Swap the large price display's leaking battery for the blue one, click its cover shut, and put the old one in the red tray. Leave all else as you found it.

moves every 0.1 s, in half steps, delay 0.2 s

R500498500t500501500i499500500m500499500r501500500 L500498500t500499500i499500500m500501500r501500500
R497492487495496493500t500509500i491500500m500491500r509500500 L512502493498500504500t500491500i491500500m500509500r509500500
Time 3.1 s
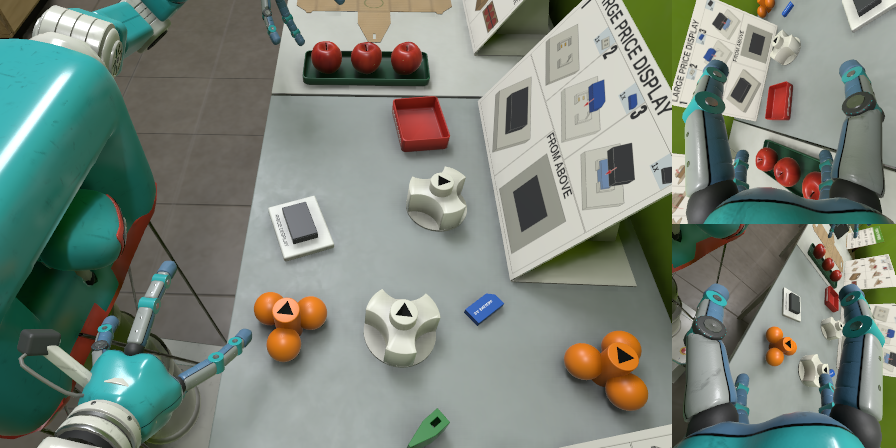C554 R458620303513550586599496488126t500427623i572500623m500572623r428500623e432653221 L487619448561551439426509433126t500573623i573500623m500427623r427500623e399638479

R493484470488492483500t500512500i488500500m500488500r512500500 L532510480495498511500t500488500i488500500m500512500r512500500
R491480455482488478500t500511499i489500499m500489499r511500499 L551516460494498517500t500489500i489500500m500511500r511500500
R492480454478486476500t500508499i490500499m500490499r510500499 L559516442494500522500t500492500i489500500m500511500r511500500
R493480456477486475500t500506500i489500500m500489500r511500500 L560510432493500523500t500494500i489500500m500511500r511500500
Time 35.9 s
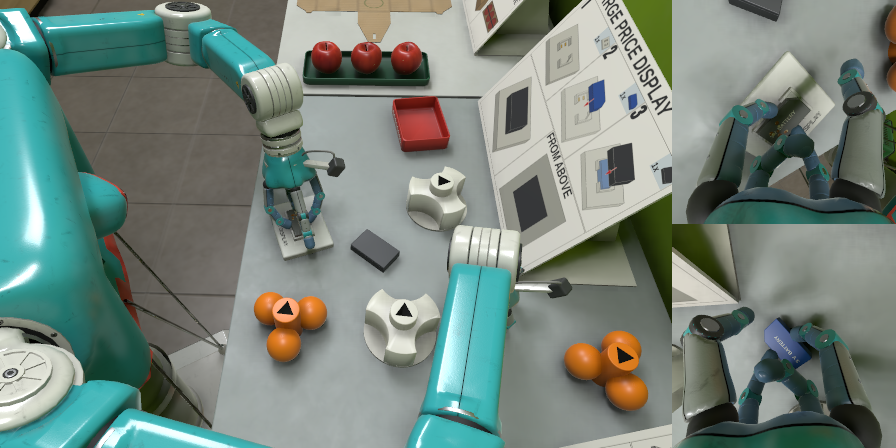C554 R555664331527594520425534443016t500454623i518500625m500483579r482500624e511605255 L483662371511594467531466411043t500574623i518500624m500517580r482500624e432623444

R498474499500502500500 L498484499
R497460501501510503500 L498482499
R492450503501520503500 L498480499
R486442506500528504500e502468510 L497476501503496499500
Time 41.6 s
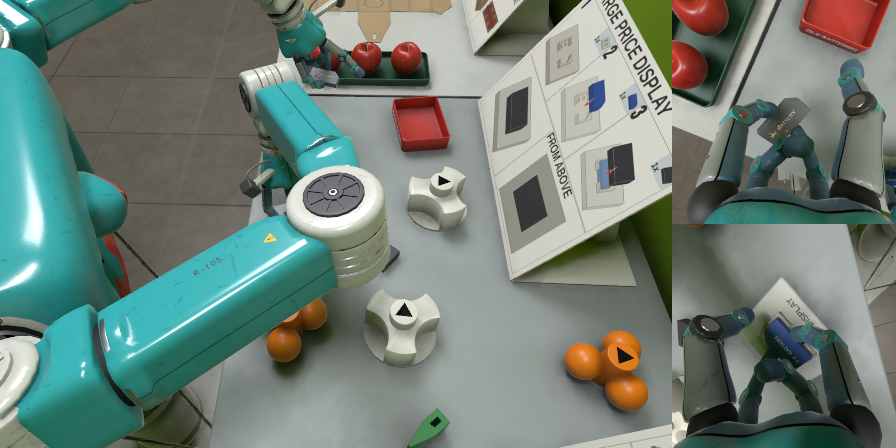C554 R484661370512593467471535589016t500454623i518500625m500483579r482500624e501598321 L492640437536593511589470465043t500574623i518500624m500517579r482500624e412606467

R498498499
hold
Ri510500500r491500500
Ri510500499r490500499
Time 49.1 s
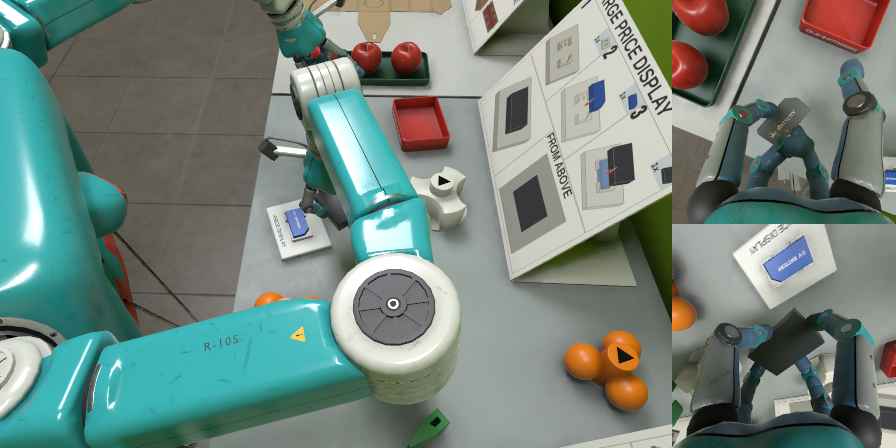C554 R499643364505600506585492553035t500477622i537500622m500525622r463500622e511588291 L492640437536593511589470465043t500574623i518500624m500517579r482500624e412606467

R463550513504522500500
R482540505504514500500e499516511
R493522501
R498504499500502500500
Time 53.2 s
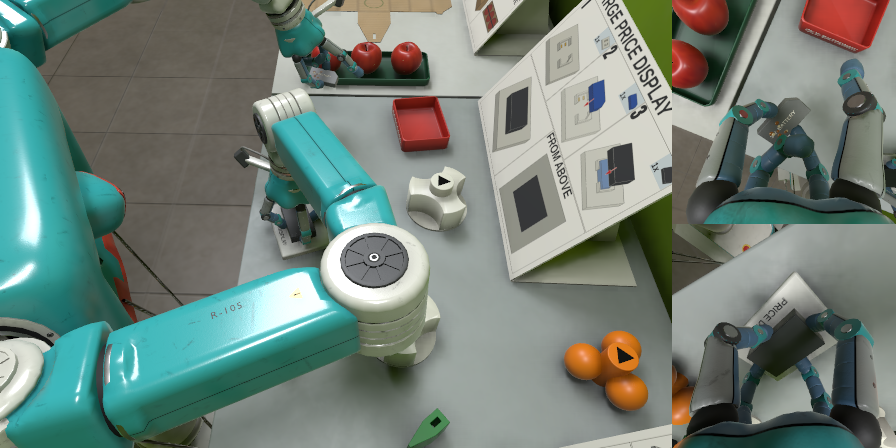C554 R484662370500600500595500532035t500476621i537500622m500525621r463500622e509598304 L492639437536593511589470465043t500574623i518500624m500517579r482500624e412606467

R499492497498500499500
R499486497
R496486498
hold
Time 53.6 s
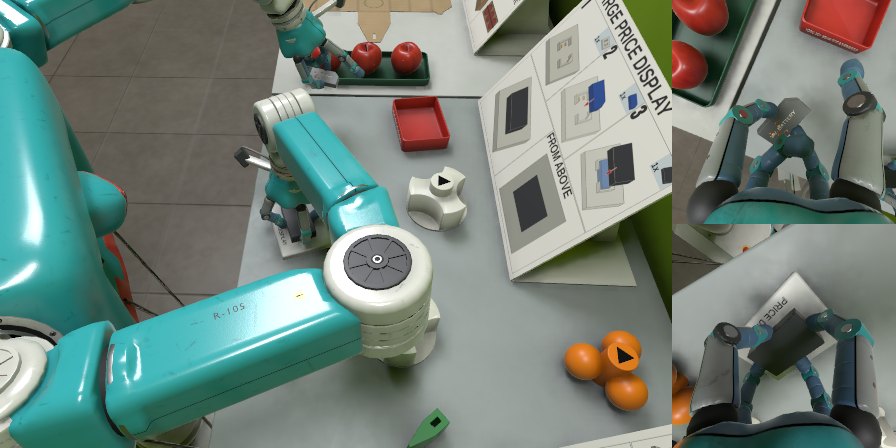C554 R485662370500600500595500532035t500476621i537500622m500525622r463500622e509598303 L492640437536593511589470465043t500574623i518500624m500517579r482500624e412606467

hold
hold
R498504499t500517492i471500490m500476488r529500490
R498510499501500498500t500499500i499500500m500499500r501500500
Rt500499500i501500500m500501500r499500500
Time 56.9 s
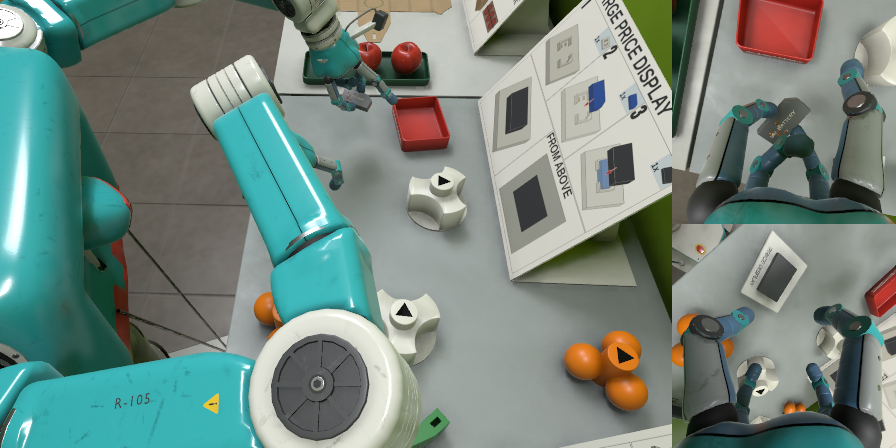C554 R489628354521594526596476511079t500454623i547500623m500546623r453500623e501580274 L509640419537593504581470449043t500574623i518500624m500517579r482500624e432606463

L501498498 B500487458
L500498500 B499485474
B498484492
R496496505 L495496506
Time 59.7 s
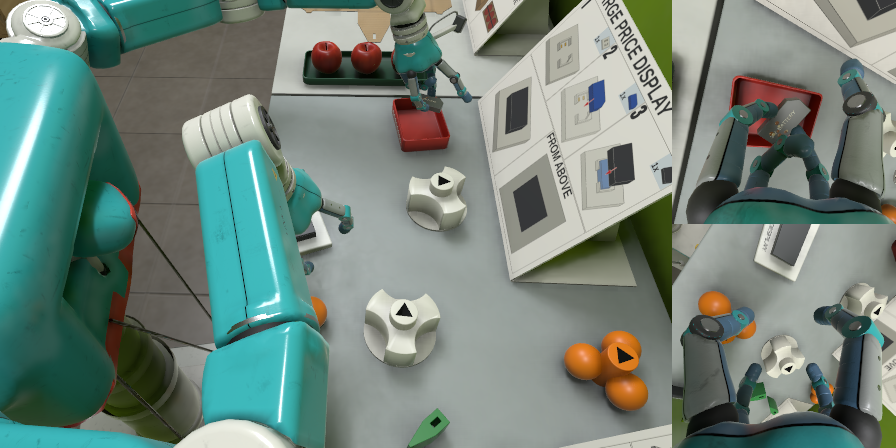C554 R492628341525594523597476495079t500454623i547500623m500546623r453500623e488580257 L541650432532594486586466462043t500574623i518500624m500517579r482500624e455611458

L494530499
L496524498
L498522499
L498522499
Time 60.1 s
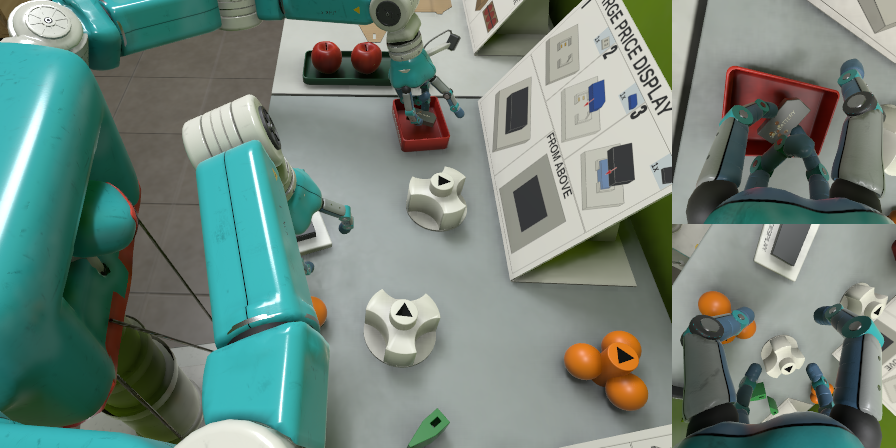C554 R492628341525594523597476495079t500454623i547500623m500546623r453500623e488580258 L539659431529594485587467462043t500574623i518500624m500517579r482500624e454615458

L497520501
L500510500
hold
L498498499
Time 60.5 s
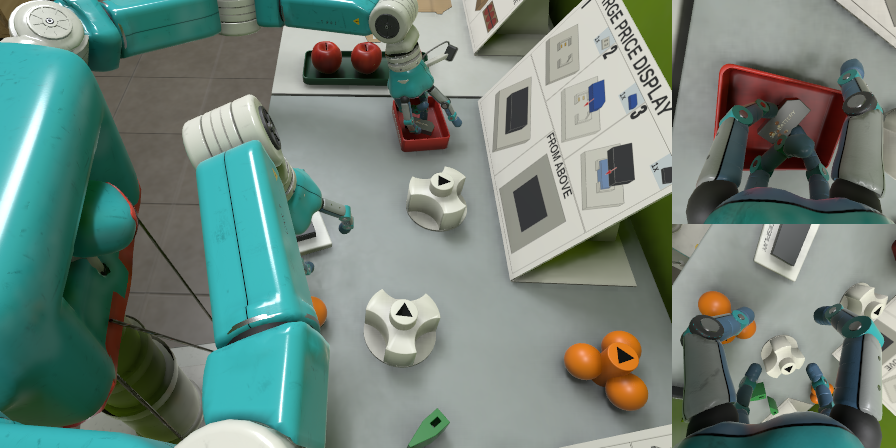C554 R492628341525594523597476495079t500454623i547500623m500546623r453500623e488580258 L539663431529594485587467462043t500574623i518500624m500517579r482500624e453617458

hold
Li504500500r496500500
Li507500500r493500500
Li509500500r491500500
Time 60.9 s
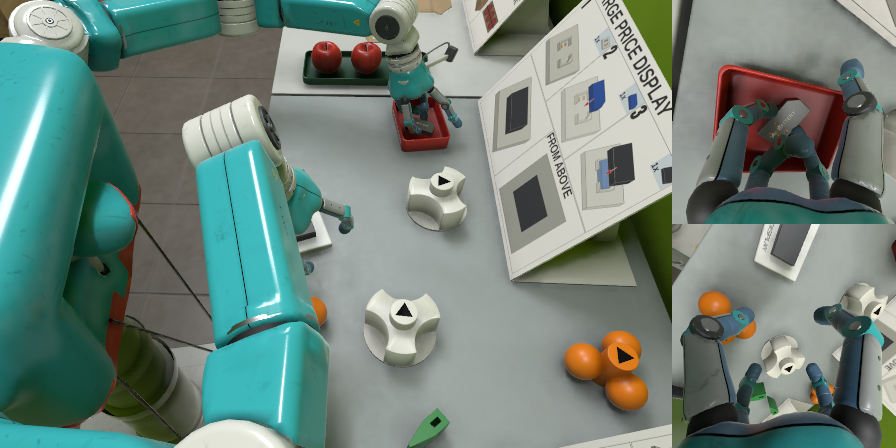C554 R492628341525594523597476495079t500454623i547500623m500546623r453500623e488580257 L539664431530594485586467462043t500574623i518500624m500517579r482500624e453618458

Li510500500
Li507500501r500500501
Li503500502r504500500
Li495500502r506500500
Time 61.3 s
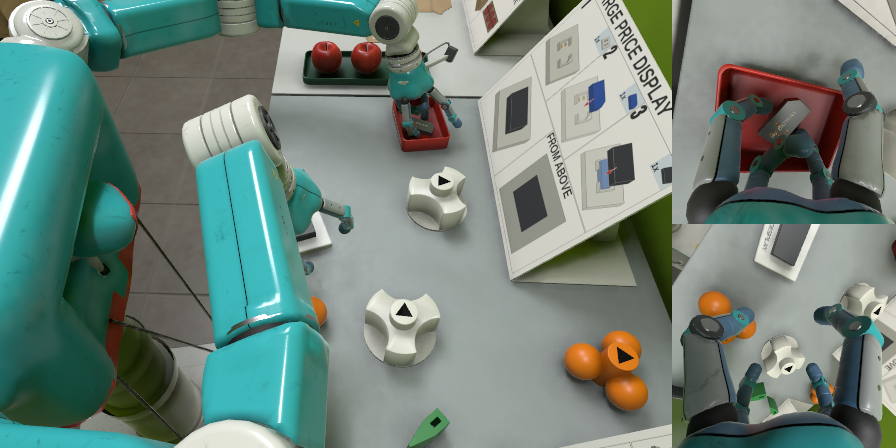C554 R492628341525594523597476495079t500454623i547500623m500546623r453500623e488580257 L539664431529594485586467462043t500574623i525500624m500517579r474500624e453618458

Li491500501r507500499
Li491500501r503500500
Li489500499r501500500
Li490500498r499500500
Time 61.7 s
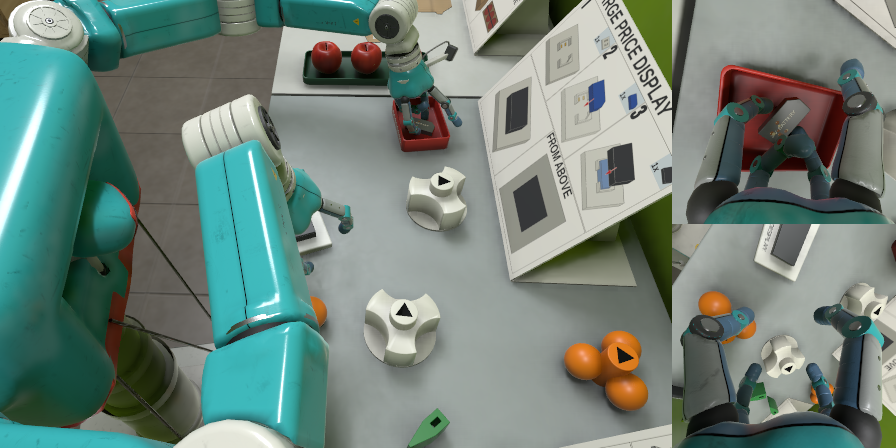C554 R492628341525594523597476495079t500454623i547500623m500546623r453500623e488580257 L539663431530594485586467462043t500574623i523500625m500517579r480500624e453618458

Li493500496r499500499
Li499500497r499500499
L498498499i507500499r501500499
L498486499i509500498r503500499
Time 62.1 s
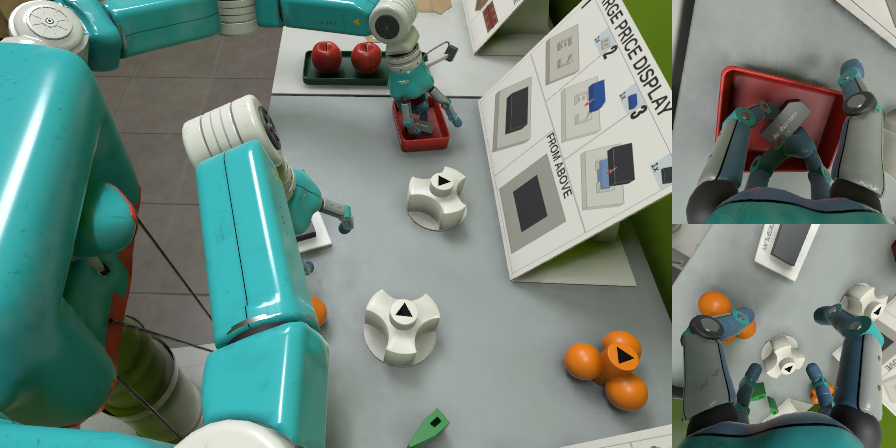C554 R492628341525594523597476495079t500454623i547500623m500546623r453500623e488580257 L539664431530594485586467462043t500574623i516500624m500517579r477500625e453618458

L498472499i510500500r505500500
L498456499i504500500r501500500
L494444499503498499500i500500501r499500500
L475426497511498496500r497500499
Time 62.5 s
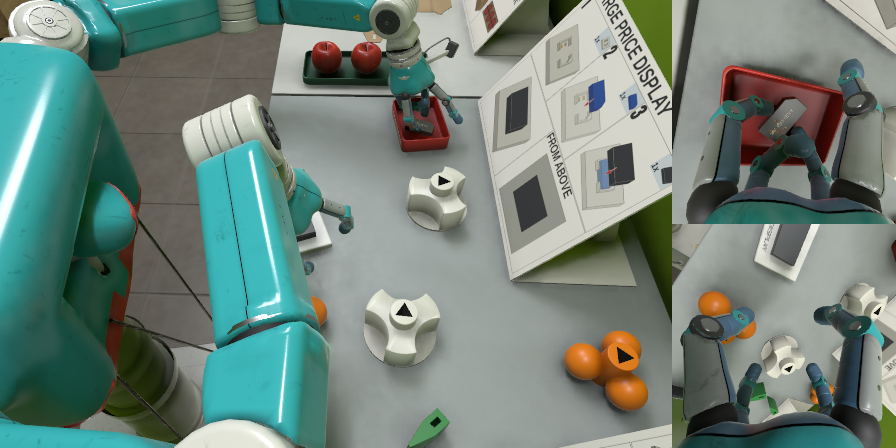C554 R492628341525594523597476495079t500454623i547500623m500546623r453500623e488580257 L539660431529594485587467462043t500574623i525500623m500517579r480500624e453617458

L455414491519498494500
L433422487521496493500
L420438485519496494500
L429470490516496495500
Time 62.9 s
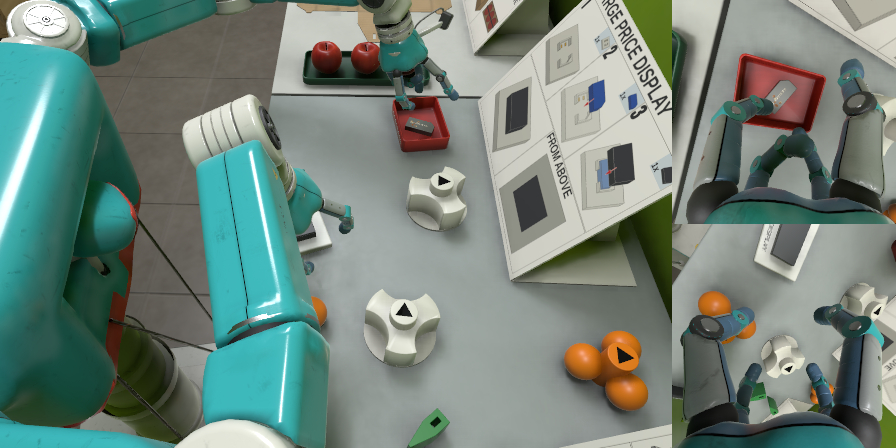C554 R492628341525594523597476495079t500454623i547500623m500546623r453500623e488580257 L532645430533594495586468461043t500574623i524500623m500517579r478500623e451609462

L448494492511498496500
L471504495
hold
hold
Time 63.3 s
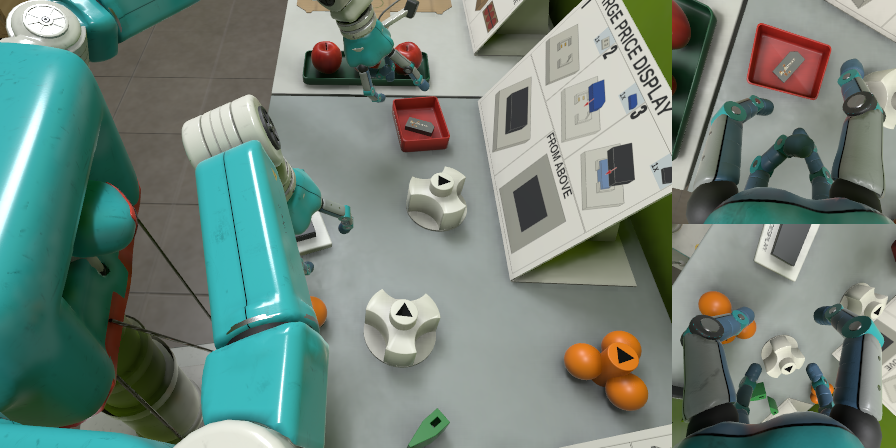C554 R492628341525594523597476495079t500454623i547500623m500546623r453500623e488580257 L520639428537593505586468459043t500574623i523500623m500517579r477500623e444604468

L498496499
hold
hold
hold
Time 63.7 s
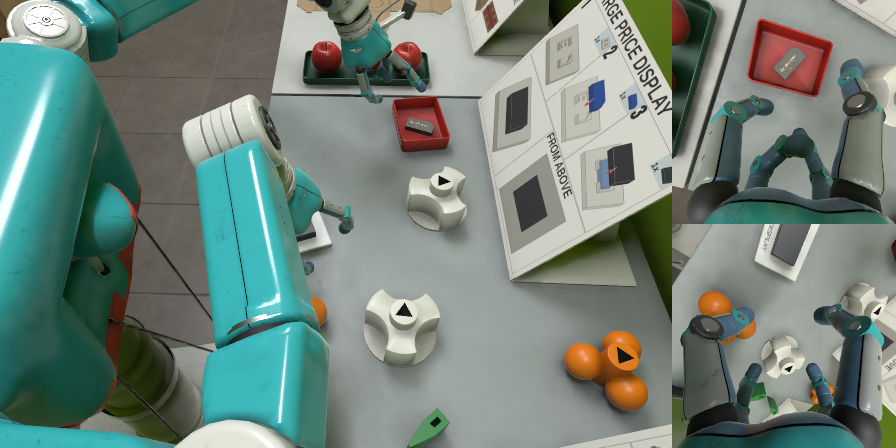C554 R492628341525594523597476495079t500454623i547500623m500546623r453500623e488580257 L519640428536593505586469459043t500574623i523500623m500517579r477500623e444605469

hold
hold
hold
hold
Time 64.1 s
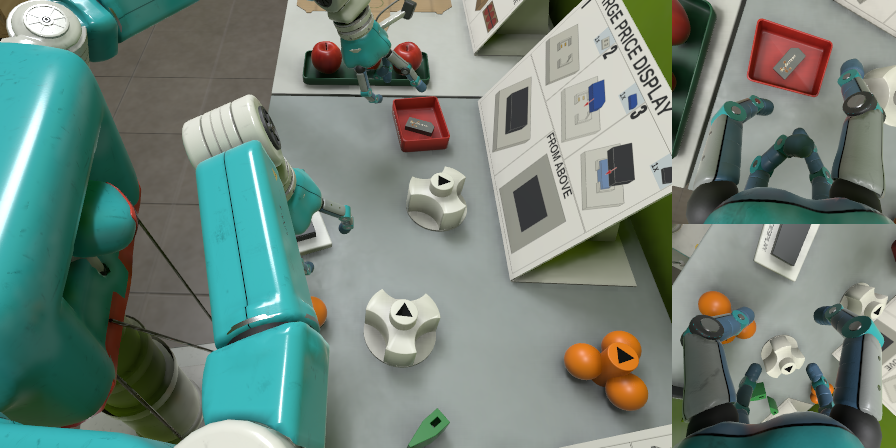C554 R492628341525594523597476495079t500454623i547500623m500546623r453500623e488580257 L519640428536593505586469459043t500574623i523500623m500517579r477500623e444605469

hold
hold
hold
hold
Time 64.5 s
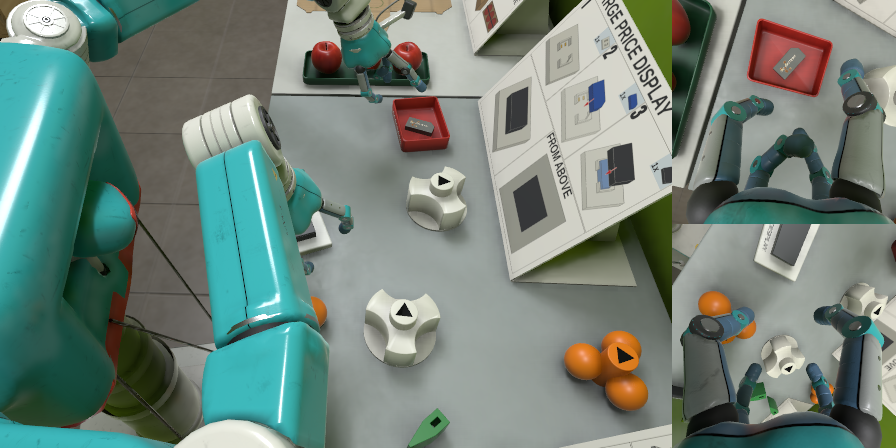C554 R492628341525594523597476495079t500454623i547500623m500546623r453500623e488580257 L519640428536593505586469459043t500574623i523500623m500517579r477500623e444605469

done
